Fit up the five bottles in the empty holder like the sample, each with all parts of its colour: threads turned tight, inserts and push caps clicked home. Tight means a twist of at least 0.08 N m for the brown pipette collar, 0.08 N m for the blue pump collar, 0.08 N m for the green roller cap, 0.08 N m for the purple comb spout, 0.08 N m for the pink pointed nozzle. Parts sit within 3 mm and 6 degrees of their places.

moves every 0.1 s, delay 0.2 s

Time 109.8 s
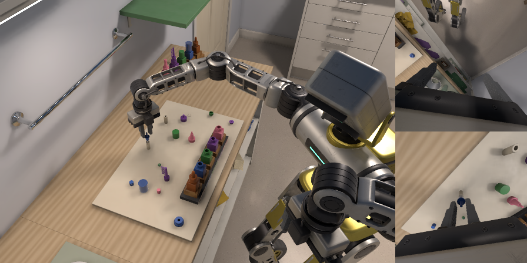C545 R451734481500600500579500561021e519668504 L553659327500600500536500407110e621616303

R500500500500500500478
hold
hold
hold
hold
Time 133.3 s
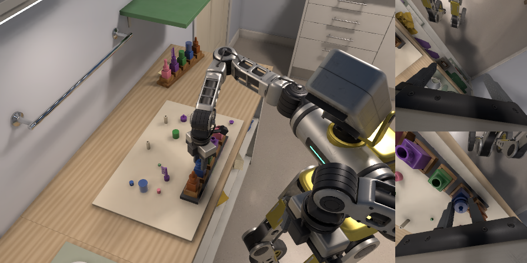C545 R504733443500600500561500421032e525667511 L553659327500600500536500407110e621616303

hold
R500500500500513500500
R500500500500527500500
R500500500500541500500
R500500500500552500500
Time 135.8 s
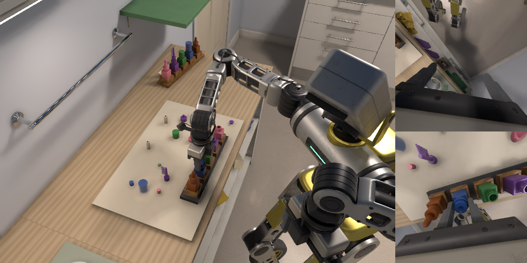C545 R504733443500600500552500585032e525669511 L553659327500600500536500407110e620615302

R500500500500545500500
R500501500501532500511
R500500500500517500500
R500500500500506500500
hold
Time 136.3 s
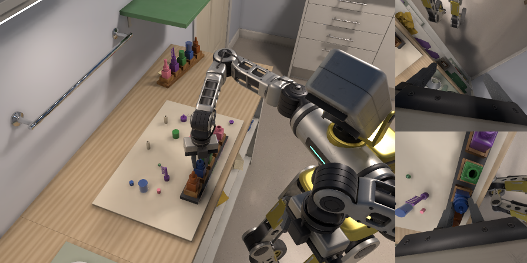C545 R504733443500600500599500511034e525669511 L553659327500600500536500407110e620616302

R500500500500497500500
R500500500500487500500
R500500500500475500500e499496499 Le500501500
R500500500500460500500
R500500500500448500500
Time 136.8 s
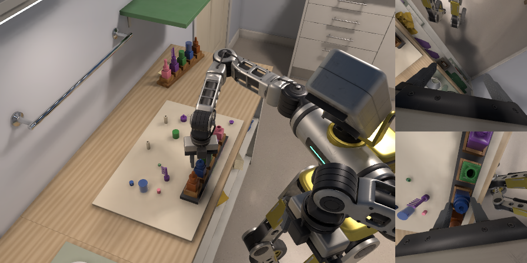C545 R504733443500600500599500514043e525669511 L553659327500600500536500407110e620616302

R500500500500444499500
R500500500500443500500
R500500500500442500500e500497500 Le500500501
R500500500500442500500
R500500500500443500500
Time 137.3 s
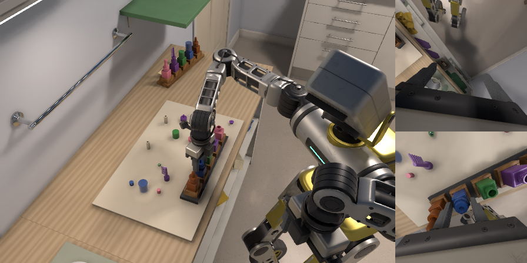C545 R504733443500600500546500589043e525669511 L553659327500600500536500407110e620616302

R500500500500443500500
R500500500500443500500
R500500500500443500500e501496500
R500500500500442499500
R500500500500442499500
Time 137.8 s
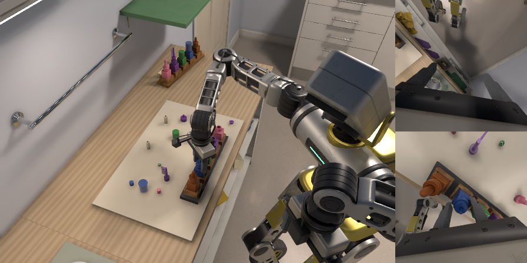C545 R504733443500600500442500581043e525669511 L553659327500600500536500407110e621616303

R500500500500443500500
R500500500500443500500
R500500500500442500500
R500500500500442500500e500497499
R500500500500443500500
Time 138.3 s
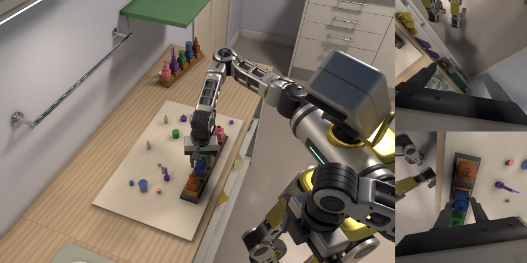C545 R504733443500600500401500485043e525668511 L553659327500600500536500407110e621616303

R500500500500443499500
R500500500500443499500
R500500500500443500500
R500500500500442500500e500496499
R500500500500444500500
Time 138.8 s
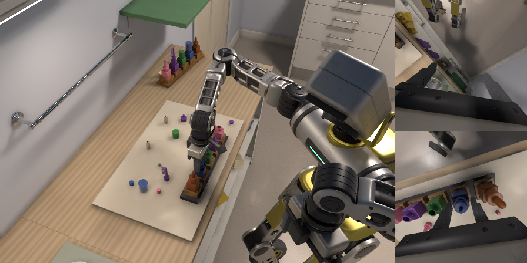C545 R504733443500600500469500405043e525668511 L553659327500600500536500407110e621616303

R500500500500455500500
R500500500500468500483
R500500500500483500500
R500500500
hold
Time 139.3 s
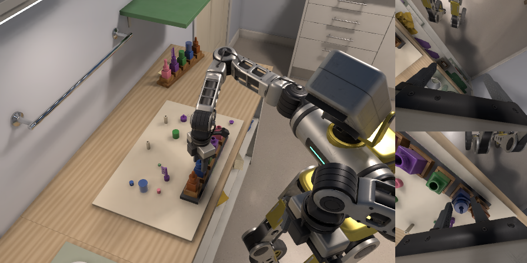C545 R504733443500600500556500417033e525667511 L553659327500600500536500407110e621616303

R500500500500500500500
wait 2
R500500500500512500500
R500500500500526500500
R500500500500540500500
R500500500500551500500
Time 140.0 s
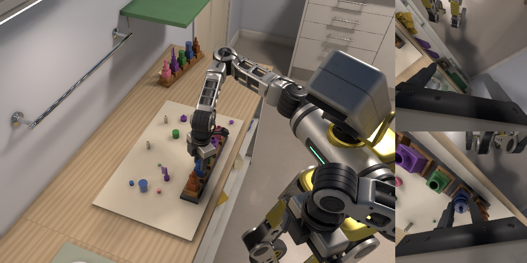C545 R504733443500600500549500413032e525668511 L553659327500600500536500407110e620616303

R500500500500555500500e500499500
R500500500500556500500
R500500500500556500500
R500500500500556500500
R500500500500557500500e501498500
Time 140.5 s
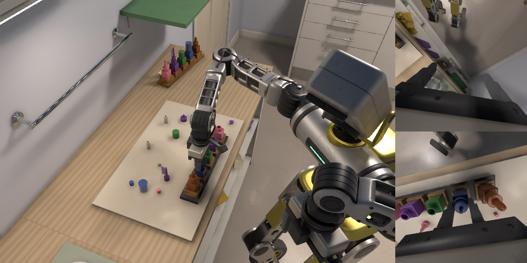C545 R504733443500600500454500411032e525668511 L553659327500600500536500407110e621615303

R500500500500557501500
R500500500500556501500
R500500500500556500500
R499500500500557500500
R499501500500557501500e501497500
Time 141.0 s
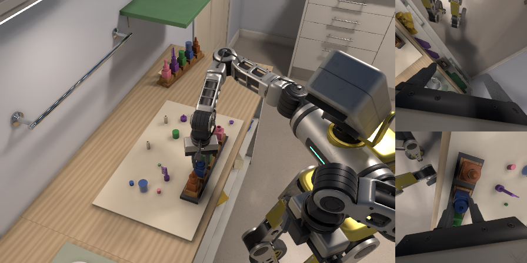C545 R504734443500600500400500498032e525668511 L553659327500600500536500407110e621616303

R500501500500556501500
R500500500500556500500
R500500501500556500500
R500500500501557500500
R500500500501557500500
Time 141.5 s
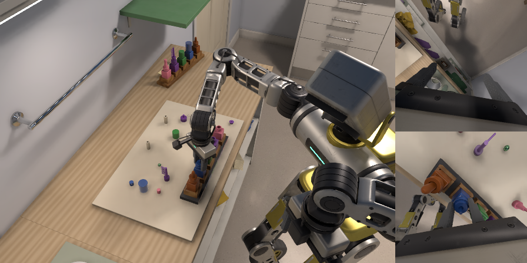C545 R504734443500600499452501588032e525668511 L553659327500600500536500407110e621616303

R500500500500554500500e501498500
R500500501500544501500
R500500500501533500500
R500501500501527500500
R500501500500524500500
